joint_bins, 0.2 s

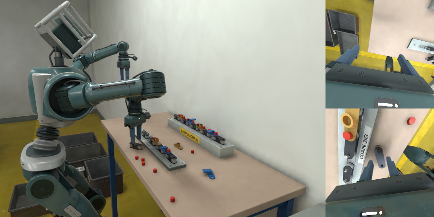R joints 104 37 -113 128 -90 72 -36, 331 -115 899, 0 0 -100, -83 -56 0, 38. L joints 128 64 -104 96 109 -108 32, 421 365 1130, 0 0 -100, 0 -100 0, 110. Torso joints 372. Base. Camera 3 -1126 1316, 41 88 -25, 91 -42 0

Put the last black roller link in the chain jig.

127 128 127 128 126 127 128 88 128 128 128 128 128 128 128 255 128 128 128 128
